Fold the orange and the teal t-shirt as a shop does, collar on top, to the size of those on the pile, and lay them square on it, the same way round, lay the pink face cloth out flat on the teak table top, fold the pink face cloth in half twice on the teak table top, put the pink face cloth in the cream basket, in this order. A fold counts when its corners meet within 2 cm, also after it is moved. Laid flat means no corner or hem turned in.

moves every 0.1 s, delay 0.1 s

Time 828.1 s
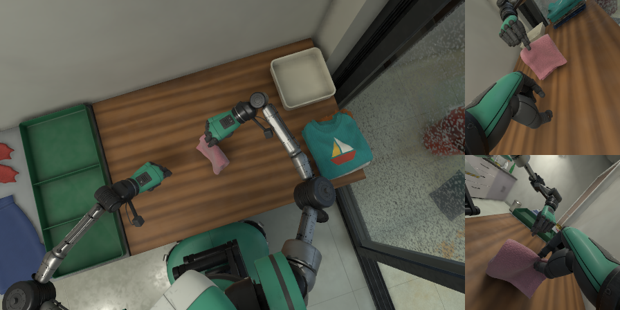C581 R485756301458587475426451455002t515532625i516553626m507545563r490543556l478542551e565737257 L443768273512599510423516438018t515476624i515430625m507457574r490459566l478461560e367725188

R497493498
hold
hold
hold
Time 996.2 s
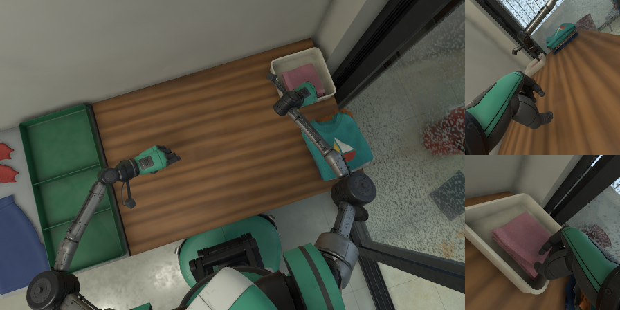C581 R565779351502599512582491557008t515530625i515563625m506544574r490541566l479540560e589726259 L450767288535591521415540467021t515479625i515428625m506457575r490460566l478461560e386719194

R499500500500500501500t500493500i500507500l500499500
Ri500507500
R499500500499500501500
R499500500499500502500
R499500500499500502500
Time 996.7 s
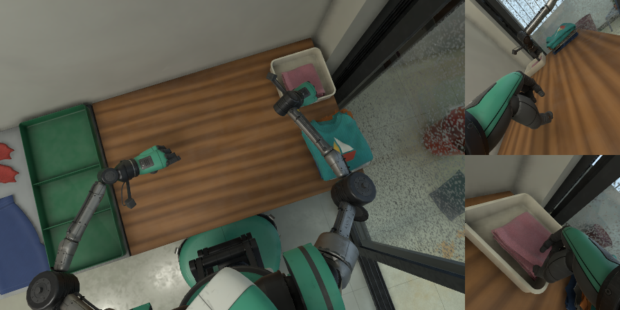C581 R564779352501599511582492557018t515524625i515570625m506544574r490541566l479539560e589727259 L450767288535591521415540467021t515479625i515428625m506457575r490460566l478461560e386719194

hold
R500501500499500501500
R500502501
R501504501500500500500
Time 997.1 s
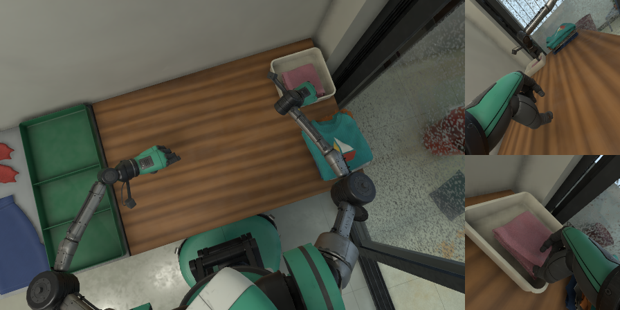C581 R564779352499599510582495557019t515523625i515570625m506544574r490541566l479539560e589727259 L450767288535591521415540467021t515479625i515428625m506457575r490460566l478461560e386719194

R501505500
R501505500
R500503500
hold
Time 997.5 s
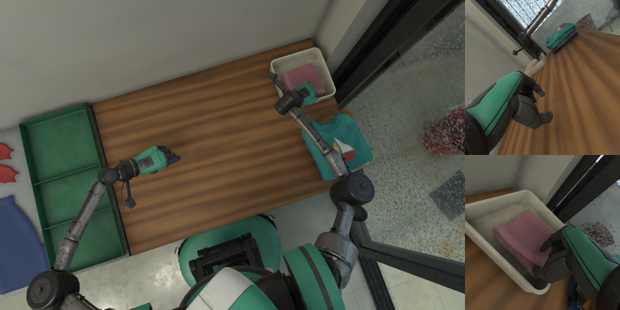C581 R564781352499599510582495557019t515523625i515570625m506544574r490541566l479539560e589727259 L450767288535591521415540467021t515479625i515428625m506457575r490460566l478461560e386719194

hold
hold
R501500501501500499500t500506500i499496500
R503500501
R503500502501500498500t500506500i500496500
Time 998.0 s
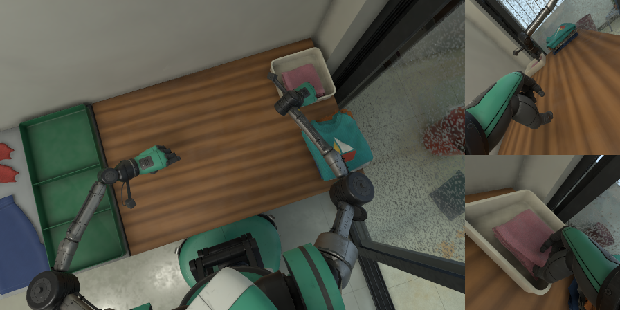C581 R565781352500599511582494557017t515524625i515570625m506544574r490541566l479539560e589727259 L450767288535591521415540467021t515479625i515428625m506457575r490460566l478461560e386719194

R503499502501500498500t500505500i500495500
R502499502501500498500t500505500i500495500
R502499501501500499500t500505500i500495500
R502500501501500499500t500505500i500494500
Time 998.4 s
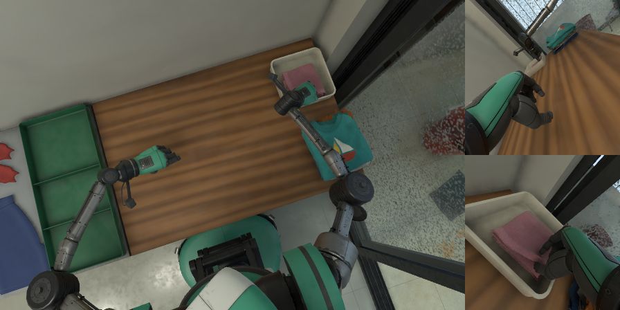C581 R566781353502599512582491557008t515531625i515564626m506543574r490541566l479539560e588727259 L450767288535591521415540467021t515479625i515428625m506457575r490460566l478461560e386719194

R502500501501500499500t500505500i501494500
R502500501501500499500t500506500i501494500
Rt500506500i501494500
Rt500506500i501494500
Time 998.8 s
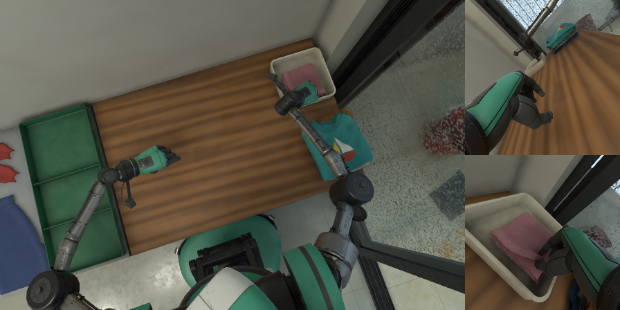C581 R566781353503599513582490557000t515537625i516558626m506543574r490541566l479539560e588727259 L450767288535591521415540467021t515479625i515428625m506457575r490460566l478461560e386719194

Rt500508499i501492499
Rt500508499i501491498
Ri501493498
Rt501511496i502488496m500500499r500500498l500500499
